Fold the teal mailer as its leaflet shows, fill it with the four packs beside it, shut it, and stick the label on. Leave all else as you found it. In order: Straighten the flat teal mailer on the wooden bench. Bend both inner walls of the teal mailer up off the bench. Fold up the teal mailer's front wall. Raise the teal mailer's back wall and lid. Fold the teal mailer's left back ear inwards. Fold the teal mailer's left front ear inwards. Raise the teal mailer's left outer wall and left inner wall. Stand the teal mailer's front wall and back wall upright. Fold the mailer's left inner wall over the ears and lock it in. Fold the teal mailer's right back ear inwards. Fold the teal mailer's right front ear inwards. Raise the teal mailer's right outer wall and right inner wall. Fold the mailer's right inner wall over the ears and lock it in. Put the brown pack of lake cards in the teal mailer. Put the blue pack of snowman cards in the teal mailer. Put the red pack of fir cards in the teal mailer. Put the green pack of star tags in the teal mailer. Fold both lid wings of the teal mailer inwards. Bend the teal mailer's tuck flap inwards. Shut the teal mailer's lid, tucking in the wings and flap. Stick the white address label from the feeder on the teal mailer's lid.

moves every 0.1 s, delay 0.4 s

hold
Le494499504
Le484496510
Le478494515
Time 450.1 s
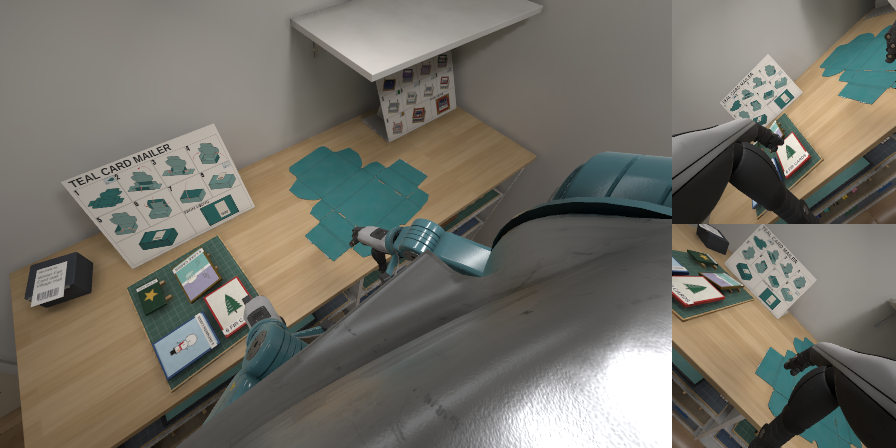C556 R520666338500600500437500578096t515488623i521606624m504606625e591596278 L467652290500600500563500422096t515512623i521394624m504394625e445610208 E461555

Le477492517
Le482493514
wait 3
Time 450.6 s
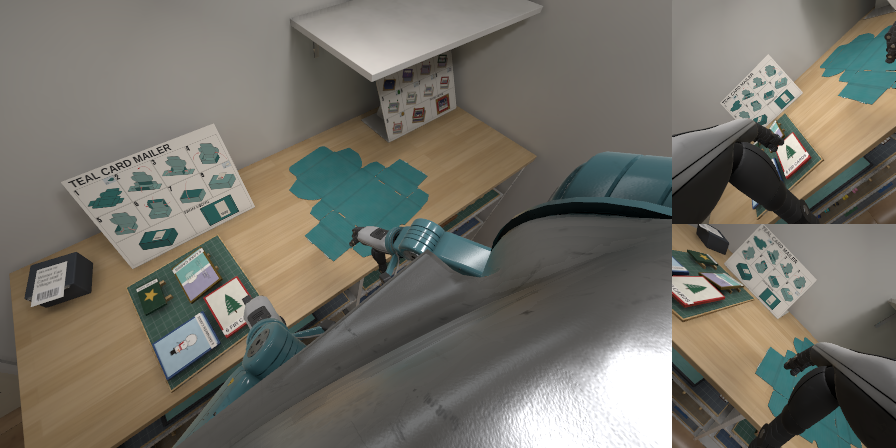C556 R520666338500600500437500578096t515488623i521606624m504606625e591596278 L467652290500600500563500422096t515512623i521394624m504394625e439609212 E461555

hold
B500498500
B500492499
B501484497
B501475495
B501466494
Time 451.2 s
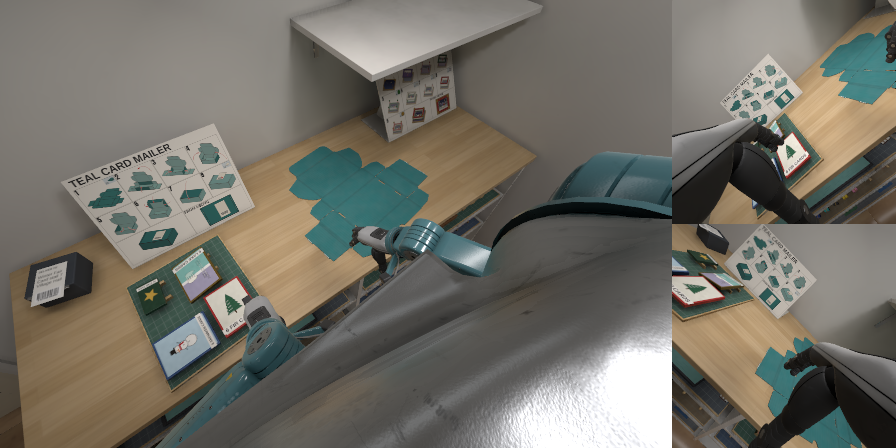C556 R520666338500600500437500578096t515488623i521606624m504606625e591596278 L467652290500600500563500422096t515512623i521394624m504394625e435607215 E461555

B501458493
B501452491
B501446490
B502441489
B502437489
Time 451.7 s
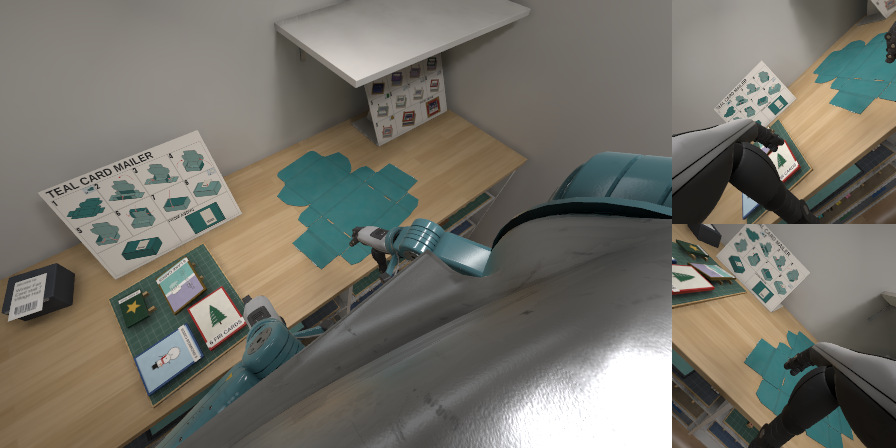C556 R520666338500600500437500578096t515488623i521606624m504606625e589596276 L467652290500600500563500422096t515512623i521394624m504394625e433607213 E461555

B502435488
B502433488
B502431488
B501431488
B501433488
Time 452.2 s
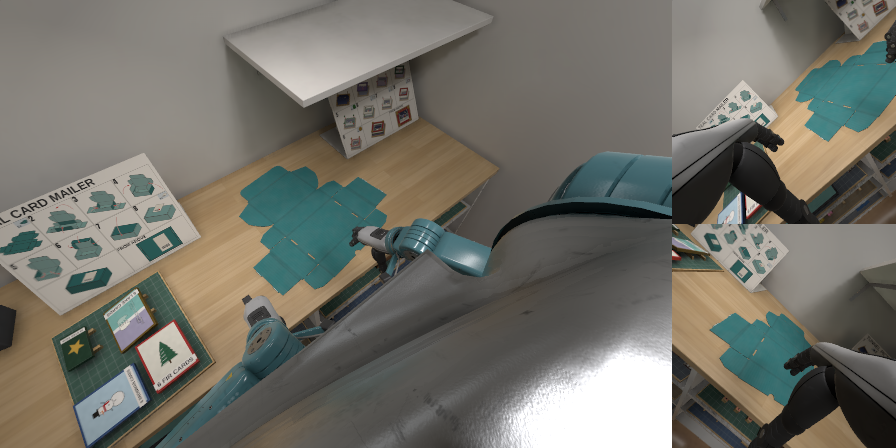C556 R520666338500600500437500578096t515488623i521606624m504606625e588596275 L467652290500600500563500422096t515512623i521394624m504394625e432607212 E461555

B502436488
B502440489
B502444490
B501449491
B501455492
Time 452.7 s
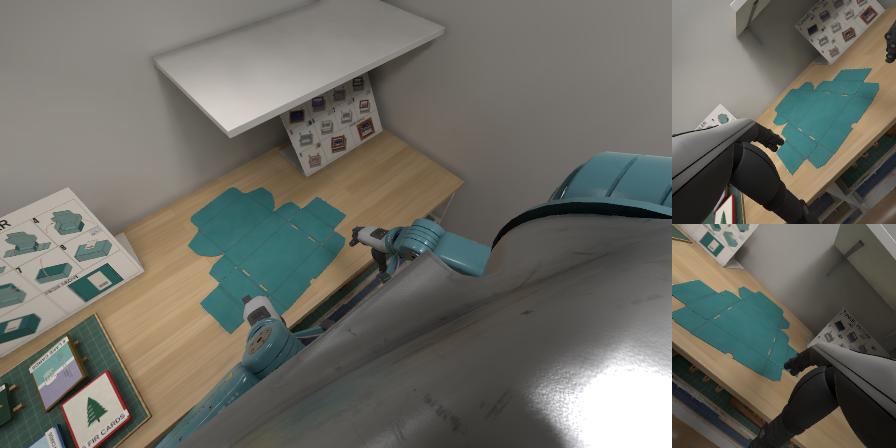C556 R520666338500600500437500578096t515488623i521606624m504606625e591596277 L467652290500600500563500422096t515512623i521394624m504394625e434607215 E461555

B501463493
B501471495
B501479496
B501487498
hold
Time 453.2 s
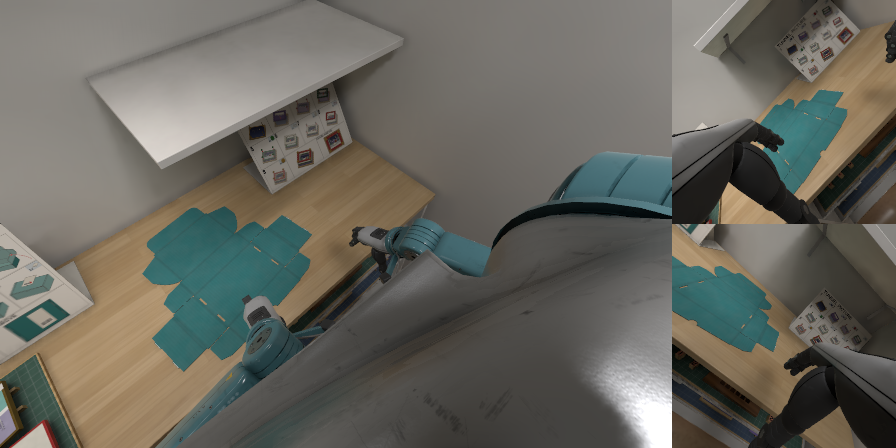C556 R520666338500600500437500578096t515488623i521606624m504606625e589596276 L467652290500600500563500422096t515512623i521394624m504394625e432607213 E461555

hold
hold
hold
hold
hold
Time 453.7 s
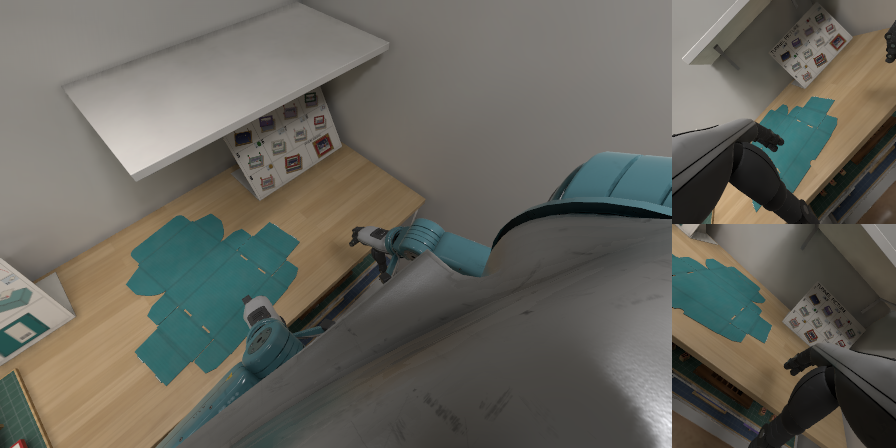C556 R520666338500600500437500578096t515488623i521606624m504606625e591596277 L467652290500600500563500422096t515512623i521394624m504394625e434607215 E461555

hold
hold
hold
Re501502500 Le500503501
Re503505501 Le499506501
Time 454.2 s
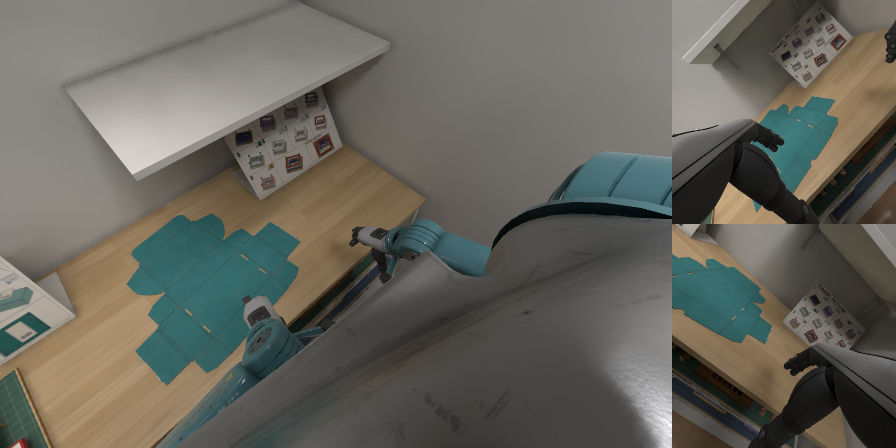C556 R520666338500600500437500578096t515488623i521606624m504606625e591596277 L467652290500600500563500422096t515512623i521394624m504394625e434607215 E461555

Re503506501 Le499508502
hold
hold
hold
hold
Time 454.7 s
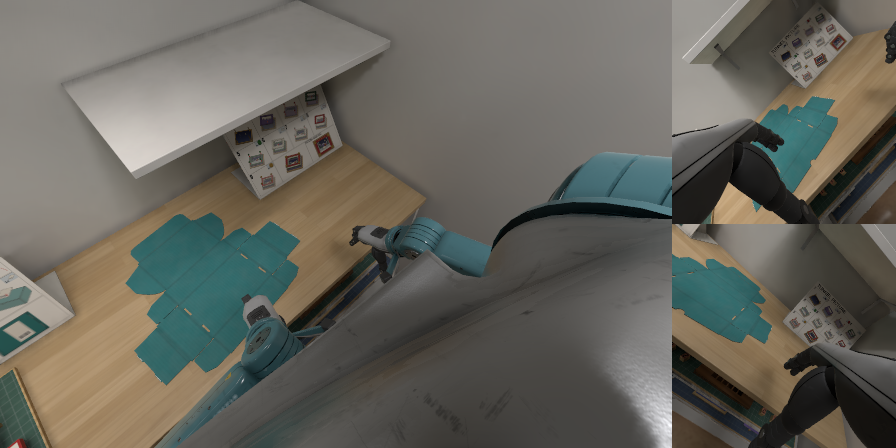C556 R520664338500600500437500578096t515488623i521606624m504606625e591595278 L467650290500600500563500422096t515512623i521394624m504394625e434607215 E461555

E501500
E516500
E545499
E578498
E603497
E613497
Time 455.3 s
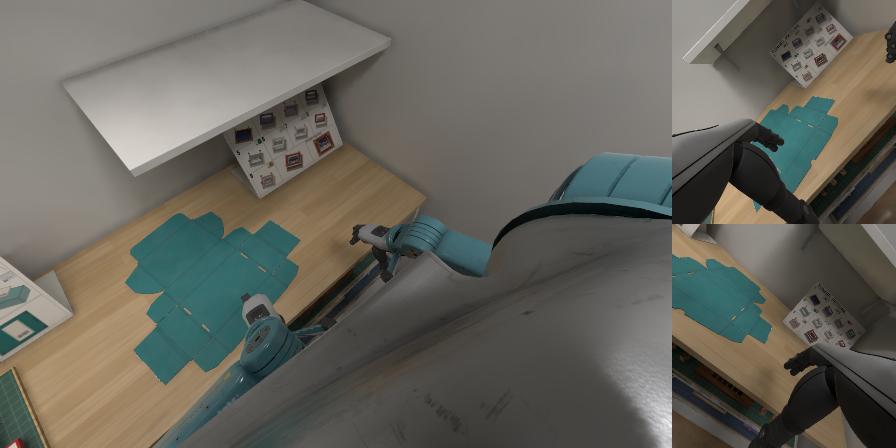C556 R521663338500600500438500578096t515488623i521606624m504606625e592595277 L467649290500600500562500422096t515512623i521394624m504394625e434607216 E462555

E604497
E577498
hold
hold
hold
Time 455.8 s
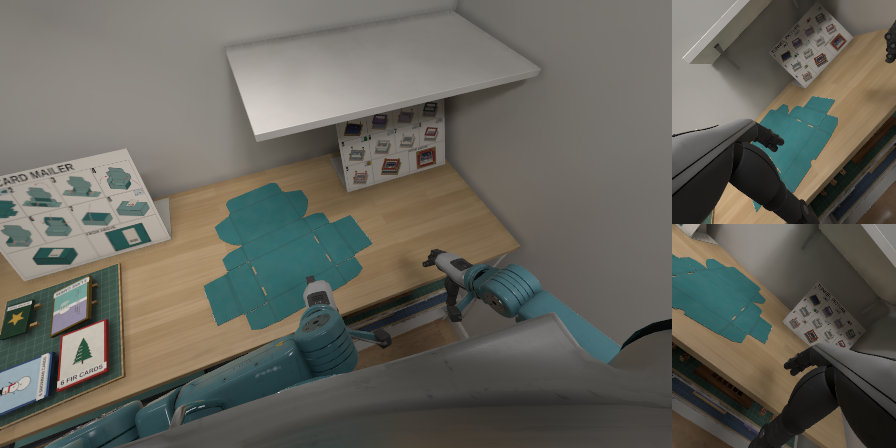C555 R566664317500600500479500598096t515488623i521606624m504606625e603596231 L497650298500600500521500402096t515512623i521394624m504394625e434607246 E488555

hold
hold
hold
hold
hold
Li498500500m500512501
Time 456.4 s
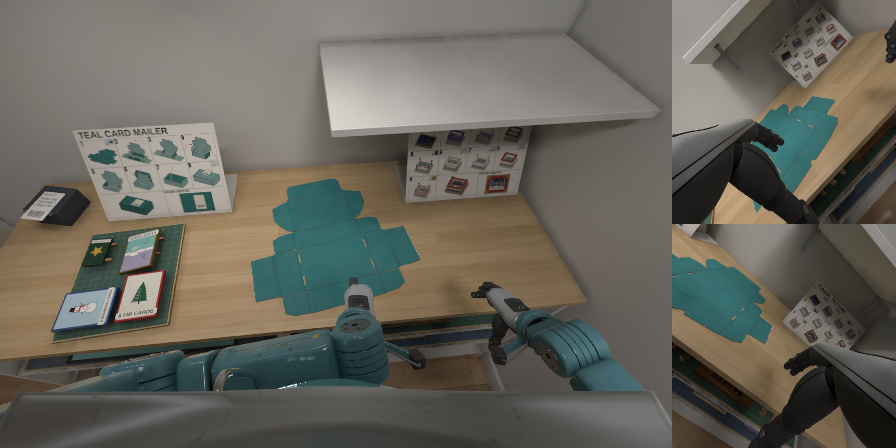C555 R582664301500600500499500600096t515488623i521606624m504606625e601596210 L511650297500600500501500400096t515512623i521394624m504394625e439607259 E500554

Li496500500m500543488
Li495500500m501559464
Lm502545454
Li498500500m502522464
Lm501505484
Lm500502493
Lm500500495
Rm500499500
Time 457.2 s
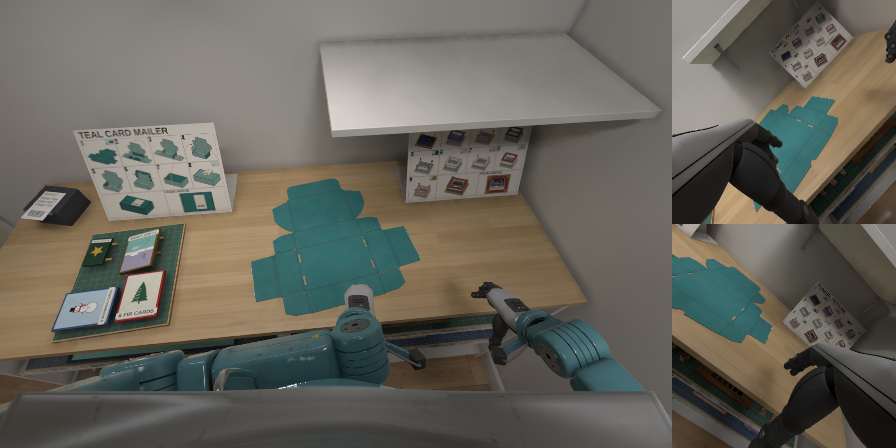C555 R582664301500600500499500600096t515488623i521606624m504606625e601596210 L511650297500600500500500400073t515512623i516396624m505453587e439607259 E500554

Ri498500500m500488501
Ri496500500m500457488
Ri495500500m501442464
Rm502455454
Ri498500500m502478464
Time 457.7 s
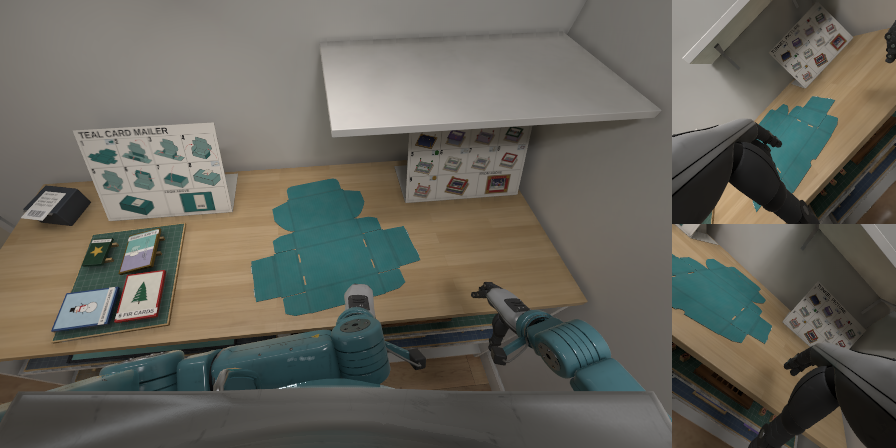C555 R582664301500600500499500600096t515488623i521606624m504606625e601596210 L511650297500600500500500400072t515512623i516395624m506456575e439607259 E500554

Rm501495484
Rm500498493
Rm500500495
R495492506501496500500 L492493506501504500500
R485476519504489499500m500500498 L477479519502512499500
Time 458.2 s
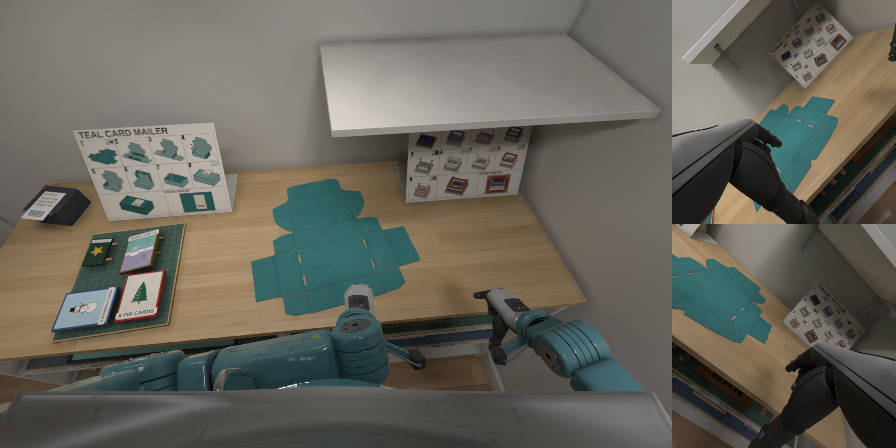C555 R582664301500600500499500600071t515488623i516604624m506545580e601596210 L511650297500600500500500400072t515512623i516395624m506456574e439607259 E500554

R476464530506483499500 L463469530503518499500
R472459533507480499500 L458464534503521498500
R473459533507480499500 L459464533503521498500
R474459532506480500500 L460463532504521499500e442464520
R474459533506480500500 L460464533504521499500e444458517
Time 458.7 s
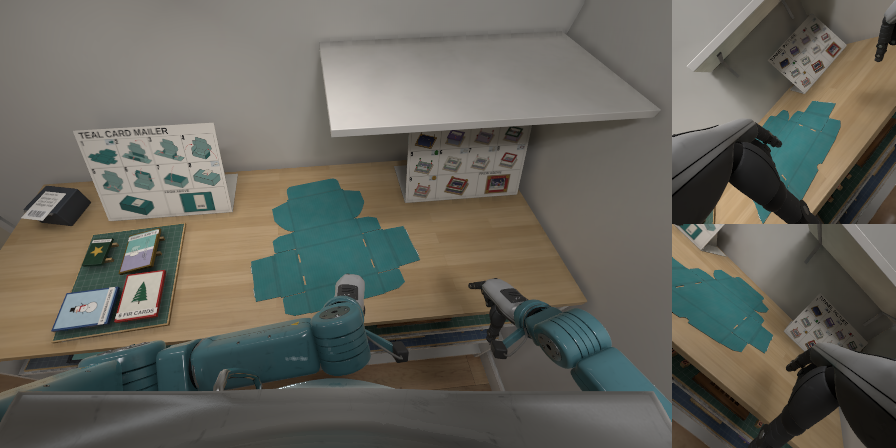C555 R578657307501600504489496599072t515488623i516605624m506544574e603595213 L505644303501600502489502401072t515512623i516395624m506456574e432606262 E500554

R474459533507480500500 L459464534503521498500e447454511
R474459533507481500500 L459464533503521498500e453451505
R474459533507481499500 L459464532503521499500
R475459533507480499500 L467471526502517499500
R474459533507480500500 L483484515501508498500
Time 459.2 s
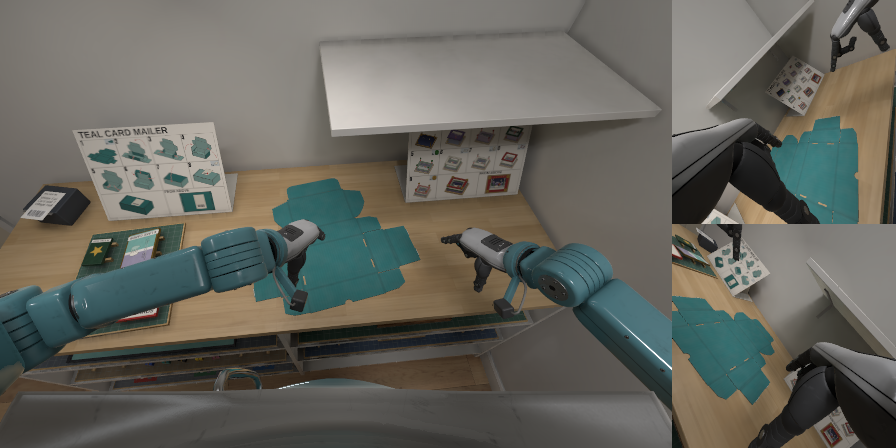C555 R564635325499599516454485587072t515488623i516605624m506544574e613590232 L483624320505600508452509413072t515512623i516395624m506456574e402589272 E500554

R479466527505484500500 L496496504500502499500
R489482514503492500500
hold
hold
hold
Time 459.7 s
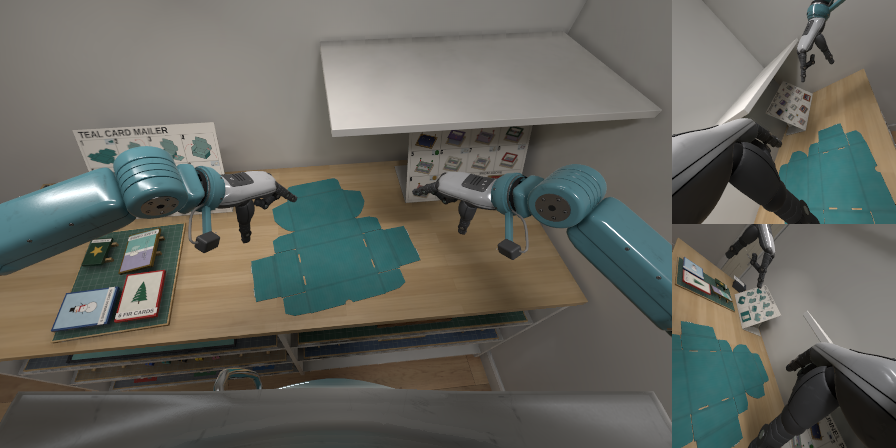C555 R550614342493596527426477563072t515488623i516605624m506544574e613585256 L468611333510599510431514429072t515512623i516395624m506456574e384568273 E500554

hold
hold
hold
R500501500
R500501501
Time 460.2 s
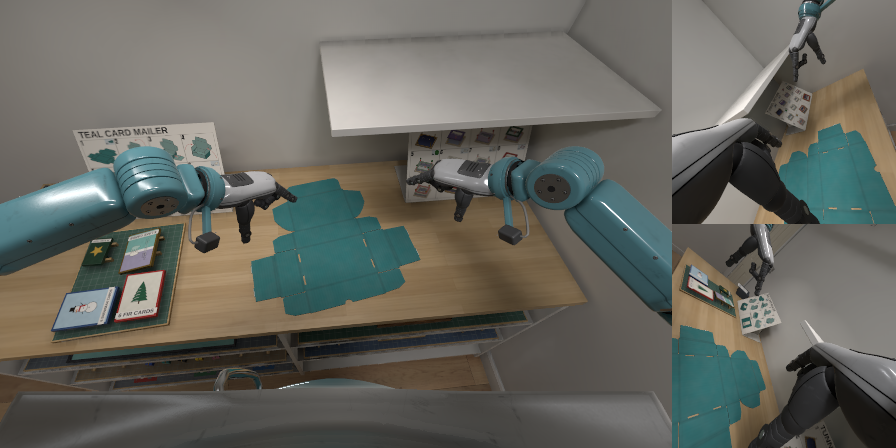C555 R548611344492596528424476560072t515488623i516605624m506544574e612584261 L468611332510599510431514429072t515512623i516395624m506456574e384569273 E500554

hold
hold
hold
R500501500 L500502500
R500505500e500506500 L500506500e500509499
R500511500e501511500 L500511500e501516499
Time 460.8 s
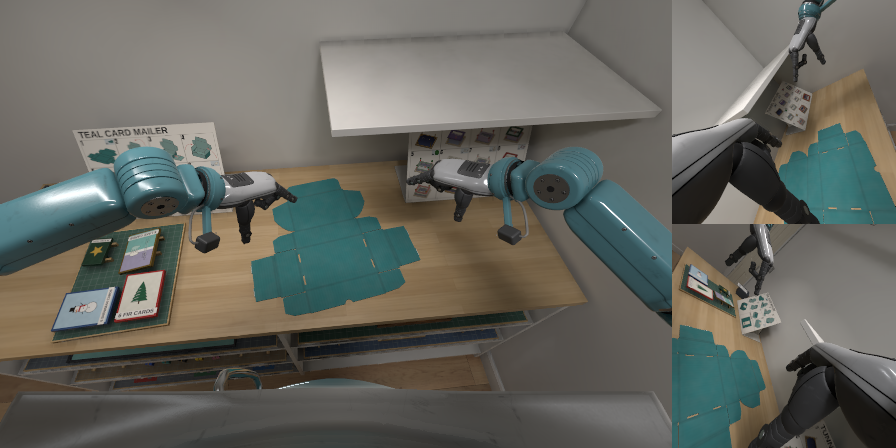C555 R548611345492596528424476560072t515488623i516605624m506544574e612584261 L468611332510599510431514429072t515512623i516395624m506456574e384569273 E500554

R500515500e502514501 L500514500e501520499
R500518500e502516501 L500517501e501522499
R500522500e502519500 L500522500e501525499
R500525500e501521500 L500526500e501527498
R500526500e501521500 L500526500e501527498
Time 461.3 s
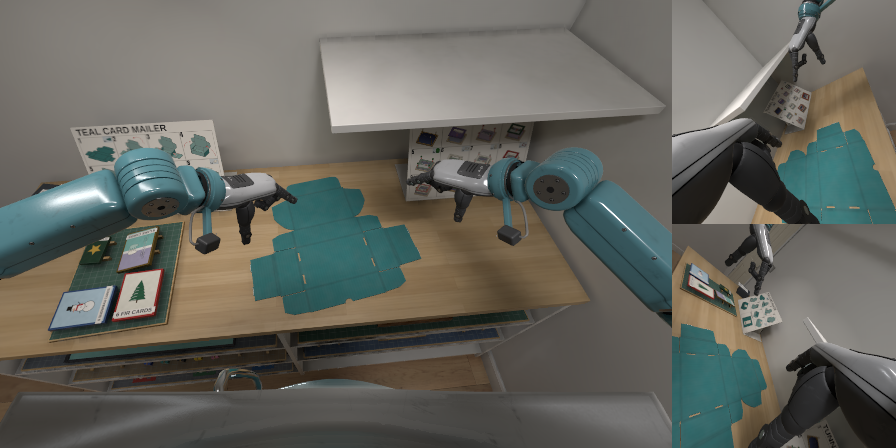C555 R548611344492596528424476560072t515488623i516605624m506544574e612583260 L468611332510599510431514429072t515512623i516395624m506456574e385569273 E500554

R500523500e501520500 L500523500e501525499
R500521500e501519501 L500520500e500523500
R500520500e501519501 L500520500e500522500
R501520500e502519501 L500520500e500522500
R501520500e502520501 L500521500e500523501
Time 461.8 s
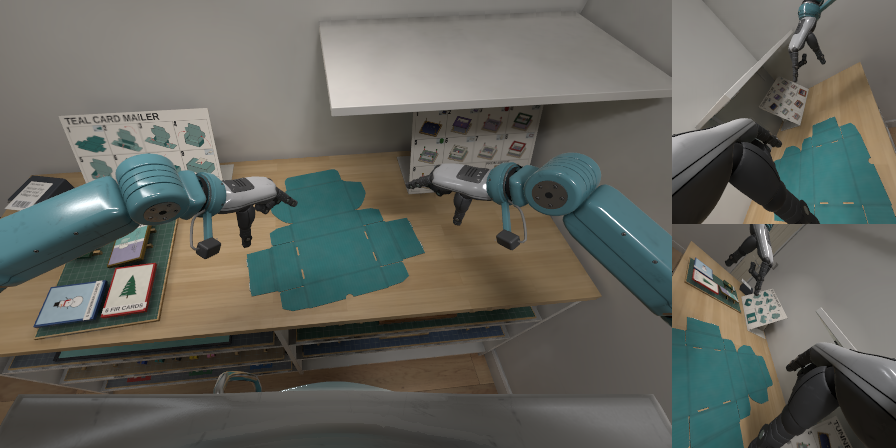C555 R548613343491596528424476560072t515488623i516605624m506544574e613583260 L468613331510599510431514429072t515512623i516395624m506456574e385571271 E500554

R500522500e501521502 L500522500e500524501
R499521500e501521502 L500521500e500524501
R499521500e501521502 L500521500e500524501
R500523500e501521501 L500523500e500525501
R500522500e502521502 L500522500e500524501
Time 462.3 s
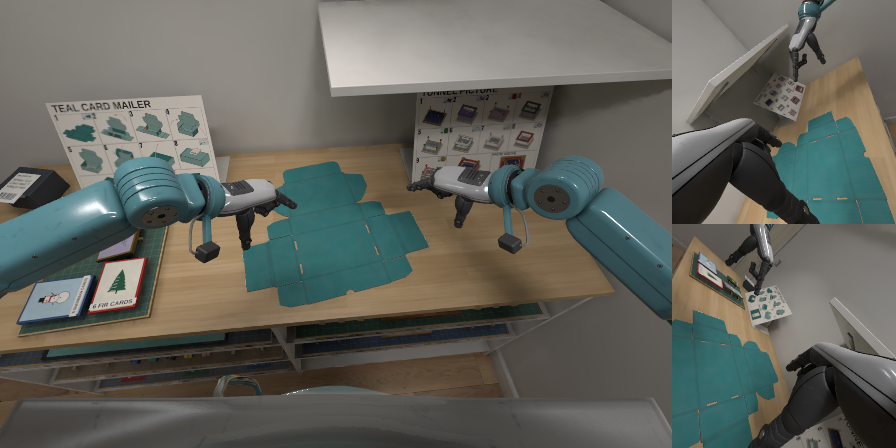C555 R548613342492596528424476560072t515488623i516605624m506544574e614583259 L468613330510599510431514429072t515512623i516395624m506456574e385573270 E500554

R500522500e502521502 L500522500e500524501
R500521500e502521502 L500521500e500524501
R500521500e502521502 L500522500e500524501
R500522500e502521502 L500522500e500524501
R500523501e502521502 L500522500e500524501
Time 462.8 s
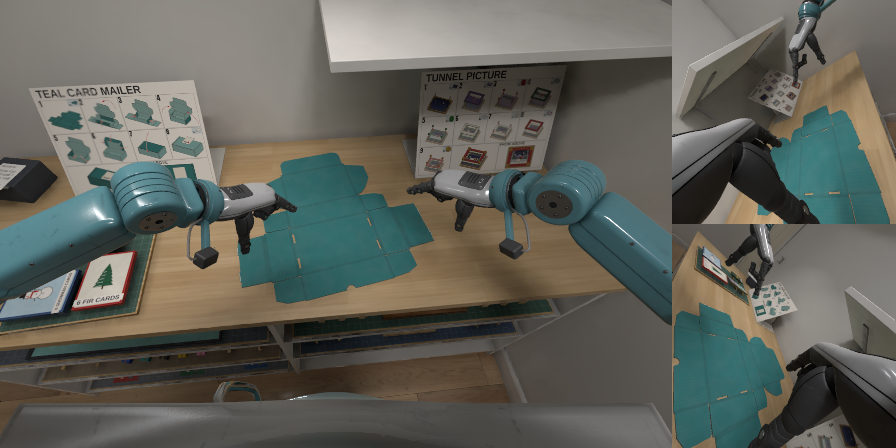C555 R548613340492596528424476560072t515488623i516605624m506544574e614582257 L468613328510599510431514429072t515512623i516395624m506456574e385573268 E500554

R500522500e502521502 L500522500e500524501
R500521500e502520502 L500521500e500524502
R500522500e502520502 L500522500e500524502
R500522500e502520502 L500522500e500524502
R501521500e502520502 L500521500e500524502
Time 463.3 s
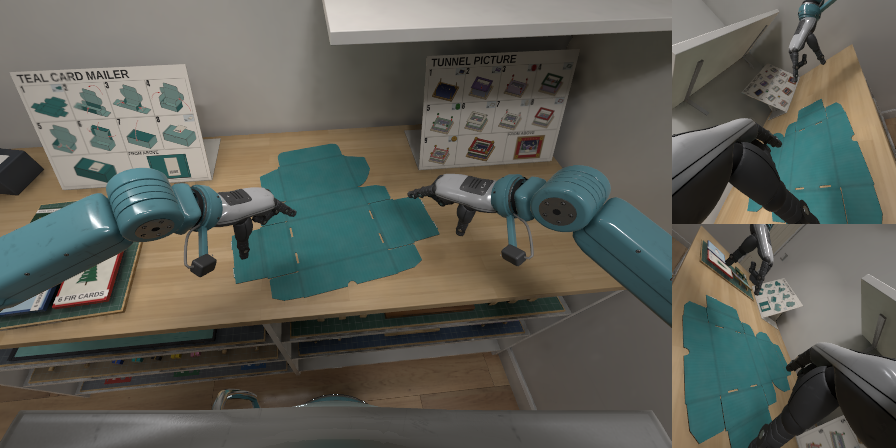C555 R548613337492596528424476560072t515488623i516605624m506544574e615581255 L468613325510599510431514429072t515512623i516395624m506456574e385575266 E500554

R501520500e503520502 L500520500e500524502
R500521500e503520502 L500521500e500525502
R500521500e503520503 L500521500e500525502
R500518500e504519503 L500518500e499524503
R500513500e504516504 L500513500e499521503
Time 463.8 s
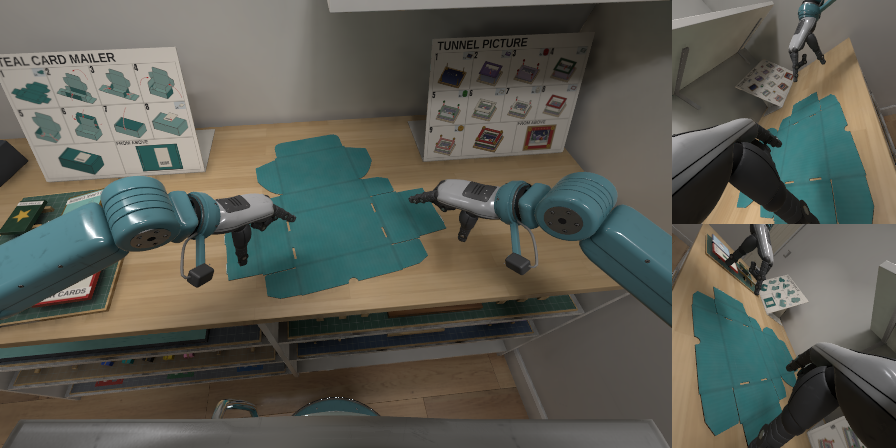C555 R548613334492596528424476560072t515488623i516605624m506544574e617580252 L468613321510599510431514429072t515512623i516395624m506456574e385576263 E500554

R500508500e503509503 L500508500e500514502
Re502503501 L500504500e500507500
Le501503499
hold
hold
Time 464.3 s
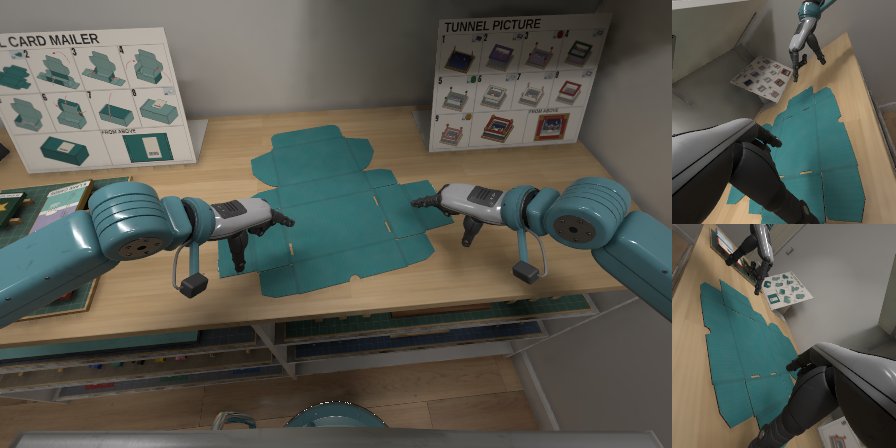C555 R548611330492596528424476560072t515488623i516605624m506544574e619579250 L468610317510599510431514429072t515512623i516395624m506456574e384577260 E500554

R498501504 L500503501
R492501524 L499512506
R485500546 L499523511
R481499557 L499532509
R480498558500499500500 L500533503
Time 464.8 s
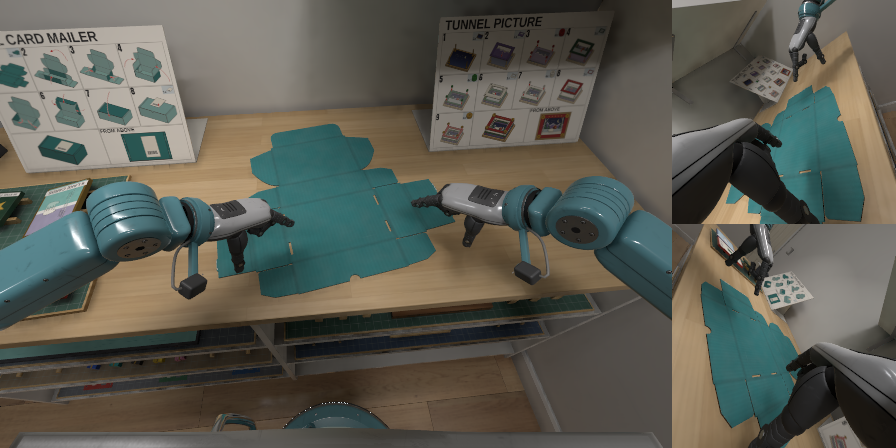C555 R548610330492596528424476560072t515488623i516605624m506544574e619579250 L468610317510599510431514429072t515512623i516395624m506456574e384579260 E500554

R480498558 L500521499
R481498559 L500508500
R481499559
R481500557
R483508551
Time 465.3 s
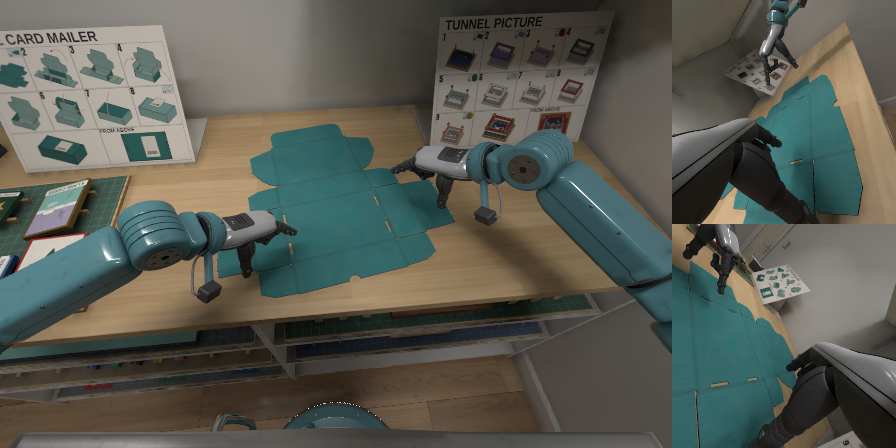C555 R540610354491596527423476560072t515488623i516605624m506544574e605583268 L468623320510599510431514429072t515512623i516395624m506456574e387582258 E500554

R486518543
R492530525
R498536509
R501526501
R501510500
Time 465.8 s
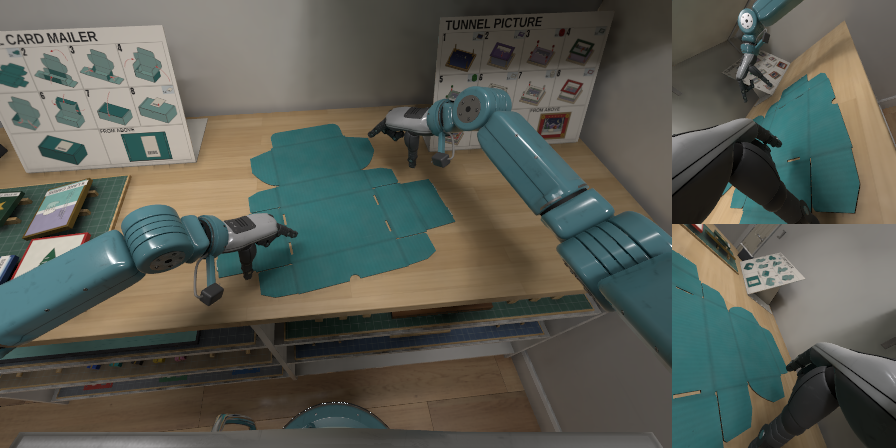C555 R530612383491596527423476559072t515488623i516605624m506544574e582576290 L468624320510599510431514429072t515512623i516395624m506456574e387583258 E500554

hold
hold
R500501500 L500501500
R500503500 L500503500
R500505500 L500505500
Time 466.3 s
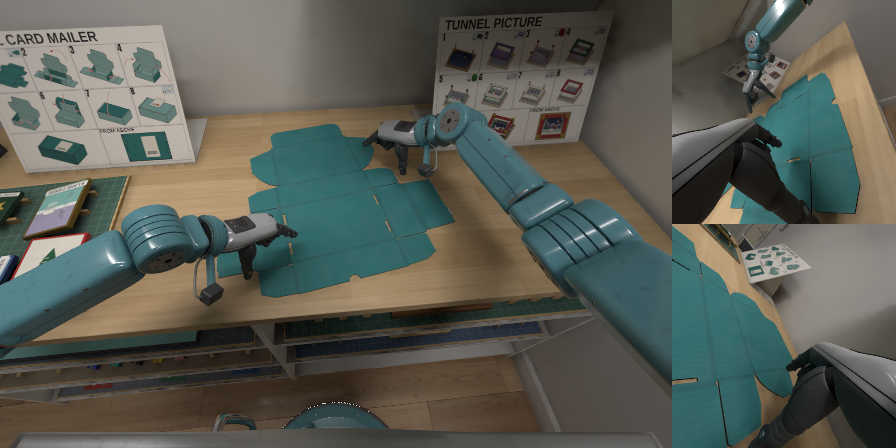C555 R529623388491596527423476559072t515488623i516605624m506544574e572575294 L468624320510599510431514429072t515512623i516395624m506456574e387583258 E500554

R500506499 L501506500
R500505499 L501506501
R500505499 L500505501
R500504500 L500504500
R499504500 L500504500
R500503500 L500503500
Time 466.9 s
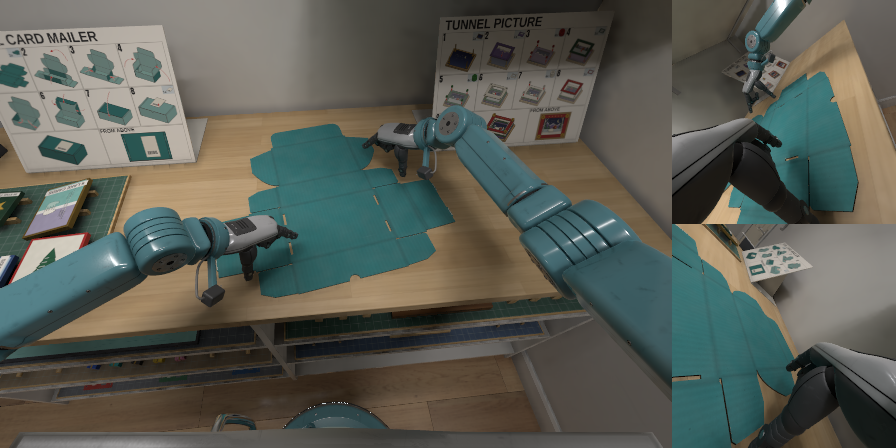C555 R529624387491596527423476559072t515488623i516605624m506544574e571576294 L468626320510599510431514429072t515512623i516395624m506456574e387584257 E500554

R500503500 L500503500
R500503500 L500503500
R500503500 L500503500
R500503500 L500503500
R500503500 L500503500
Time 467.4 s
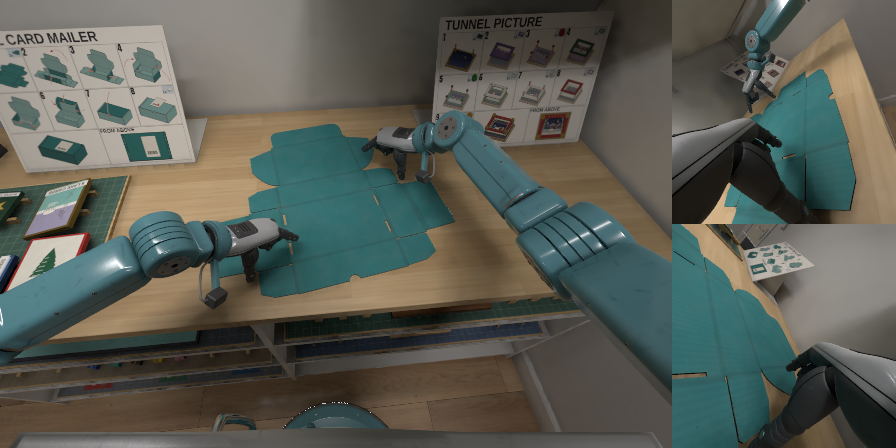C555 R528626387491596528423476559072t515488623i516605624m506544574e570576294 L468628321510599510431514429072t515512623i516395624m506456574e388584257 E500554

R500500500 L500500500
hold
hold
hold
hold
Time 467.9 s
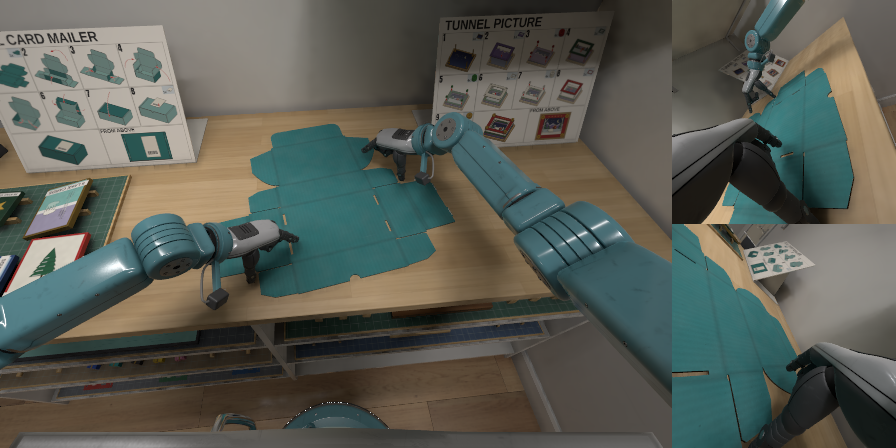C555 R528627388491596528423476560072t515487623i516605624m506544574e569576294 L468629321510599510431514429072t515512623i516395624m506456574e388585257 E500554

hold
R499500496 L501500502
R497501492 L503500504
R498501493 L504500505
R499501496 L503501505500501500500
R503501494500502501500 L500501502500503500500
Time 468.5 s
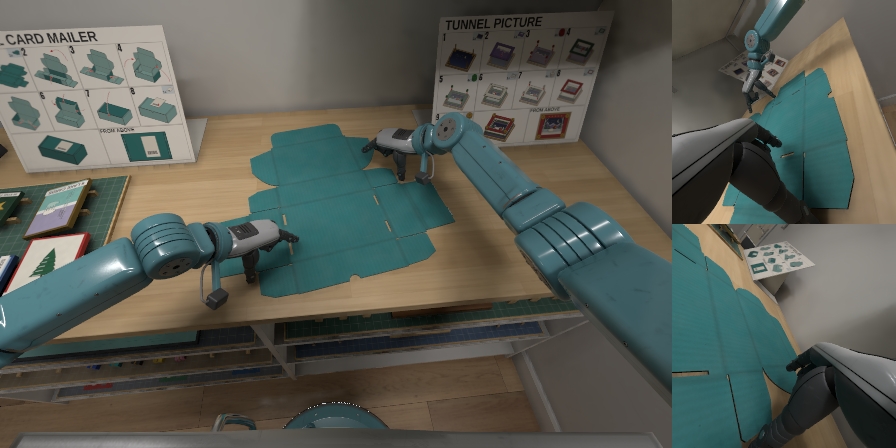C555 R528627387491596528423476560072t515487623i516605624m506544574e570576294 L468629321510599510431514429072t515512623i516395624m506456574e388585257 E500554

R506501488500505501500 L498500499501504500500
R510501482500507500500t502500500 L496500497501506500500
R512501478500508500500 L495500496500508500500
R513501476500509500500t503499500 L495500496500509499500t500499501
R513501474499510500500 L496501496500510499500
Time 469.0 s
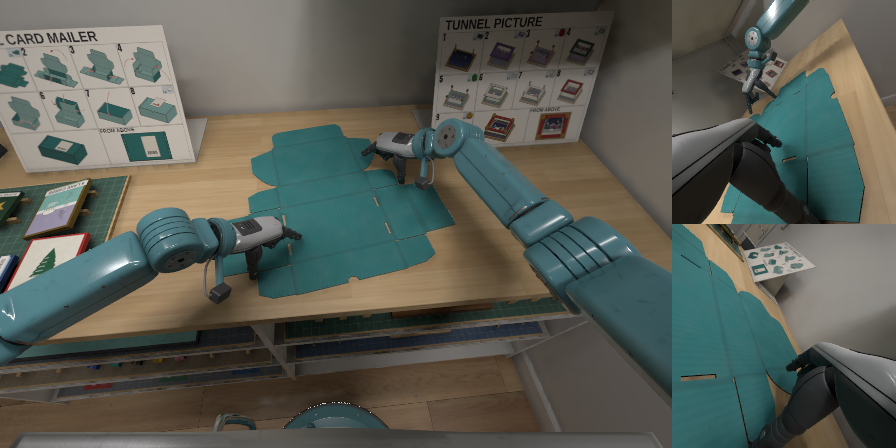C555 R529627384491596528425475561071t514488623i516605624m506544574e573579291 L469629322510599509429514431073t515513623i516395624m506456574e389585258 E500554

R512502474499509501500 L496501496500509500500
R511501476500509501500t502499500 L496501497500508500500t500498501
R509501479500508500500 L497501497500507500500
R507501484500506500500t503498500 L497499498500506500500
R507498494 L496497497
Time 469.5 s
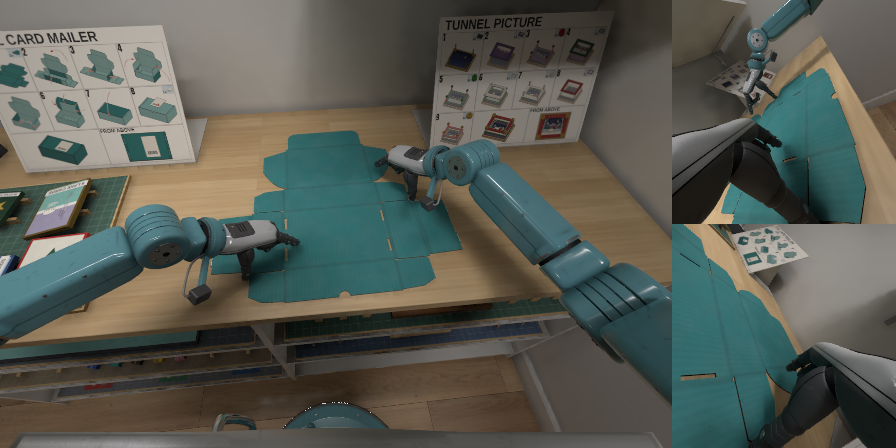C555 R535627372496596528435476572071t515488623i516605624m506544574e586588279 L467629320512599508419514443073t515513623i516395624m506456574e385580259 E500554

R507492502 L495492495
R508480507t501499500 L494480493
R507471508t498501500 L493472492t500501500
R504478505 L495479495
hold
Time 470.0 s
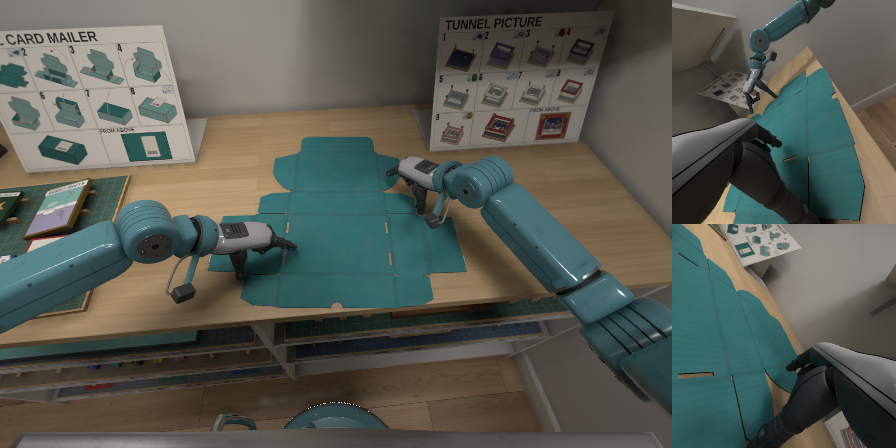C555 R540627364499596529442476578072t517487623i516605624m506544574e591592270 L465628318512599507414514451071t515511623i516395624m506456574e383577259 E500554

hold
hold
R505501493499496500500t499507502i499498501 L494501504500502500500t500494501i500502500
R510502485497492500500t499513502i499493502 L488502508500504500500t499488501i499507501
R513502482497490500500t500515500i500489501 L486502510500504500500t499485500i499511501
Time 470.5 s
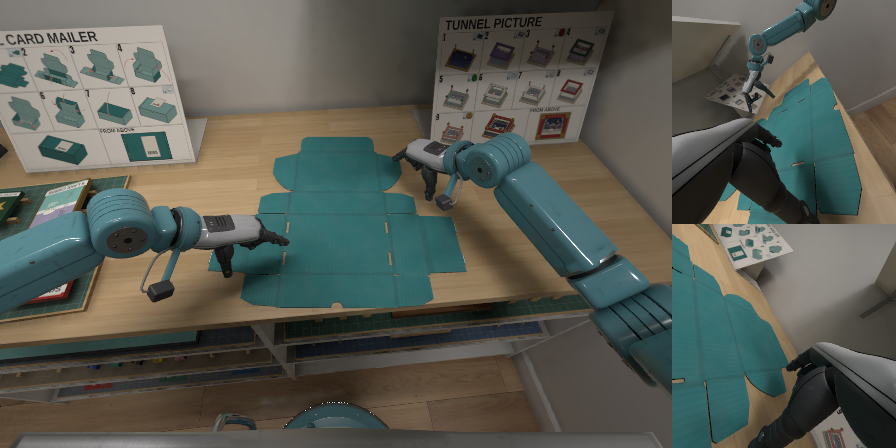C555 R542618366499596529442476578072t516488623i516605624m506544574e593589273 L463619316512599507414514451072t515512623i516395624m506456574e379572258 E500554

R513502482497489500500t500512497i500487500 L486502510500504501500t500487496i500514498
R513503482497489500500t500509492i500489496 L485502510500504501500t500489490i500514492
R512503482496489499500t501511485i500489488 L485502509499504501500t501488484i500513485
R512502482496489499500t501510485i501488483 L486502510499503500500t501491486i501511485
R512502483496489500500t501510489i501490486 L486502510500503500500t500494494i501507494
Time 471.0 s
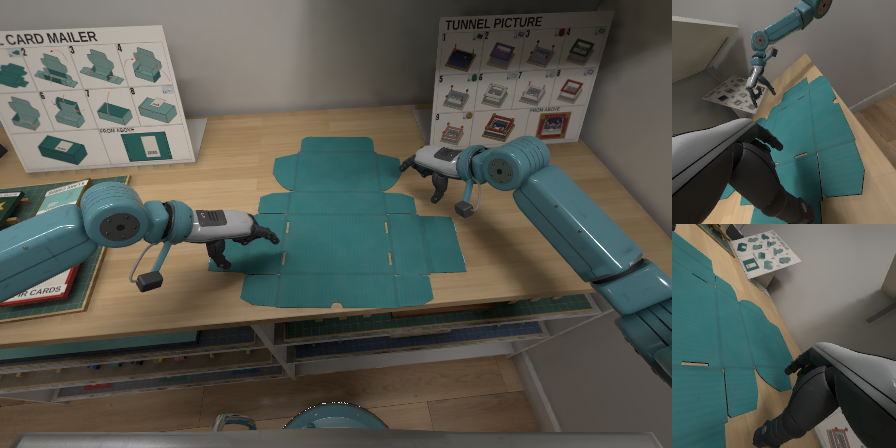C555 R546618360496597525434478572053t515502624i515596626m506544574e599587271 L458620319512599507412514455054t515499624i515404625m506456574e378570258 E500554

R513502483496490500500t500505495i500497493 L486502509500504501500t499495498m500500499
R513502482497490500500i500497498 L486502509500504501500t500499498i500500498m500501500
R512502482497489500500t500503499i500499499 L486503509500504501500t501497498i500501497
R512503482496489500500t500505499i500497499m500500498 L486503510500504501500i500501497
R512503483496489499500t500501500i500499500m500499500 L486502510500504501500t500497499
